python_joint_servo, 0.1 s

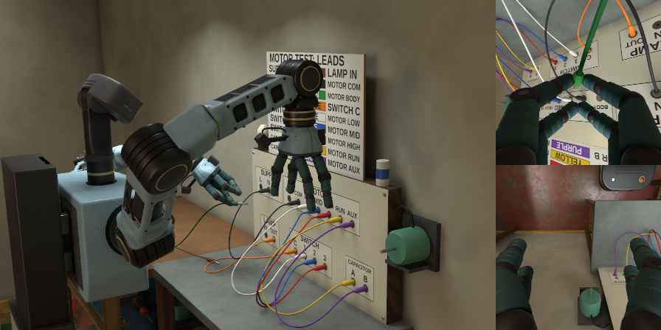R joints 18 136 4 93 -43 108 95, 320 -419 384, 0 0 -100, 0 100 0, 112, tips 19 -66 131, 19 66 131, -19 66 131, -19 -66 131. L joints 90 78 -70 135 86 -60 -65, 463 167 235, 60 -44 -67, 59 81 0, 6, tips 18 11 130, 19 -11 131, -19 -6 128, -19 6 128. Torso joints 624. Base. Camera -310 -1424 691, 45 87 -20, 89 -46 -3
right.servo_j([0.311, 2.369, 0.072, 1.624, -0.742, 1.894, 1.664])
right.gripper.move(0.112)
right.move_thumb(0.019, -0.066, 0.131)
right.move_index(0.019, 0.066, 0.131)
right.move_middle(-0.019, 0.066, 0.131)
right.move_ring(-0.019, -0.066, 0.131)
left.servo_j([1.572, 1.361, -1.221, 2.348, 1.495, -1.043, -1.133])
left.gripper.move(0.006)
left.move_thumb(0.018, 0.011, 0.130)
left.move_index(0.019, -0.011, 0.131)
left.move_middle(-0.019, -0.006, 0.128)
left.move_ring(-0.019, 0.006, 0.128)
torso.move(0.624)
base.move(0.000, 0.000, 0.000)

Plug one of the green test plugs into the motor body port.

right.servo_j([0.309, 2.369, 0.073, 1.620, -0.741, 1.896, 1.663])
left.servo_j([1.676, 1.099, -1.283, 2.325, 1.171, -1.315, -0.587])
left.gripper.move(0.000)
left.move_thumb(0.018, 0.002, 0.127)
left.move_index(0.019, 0.003, 0.124)
left.move_middle(-0.019, 0.001, 0.125)
left.move_ring(-0.019, -0.002, 0.125)
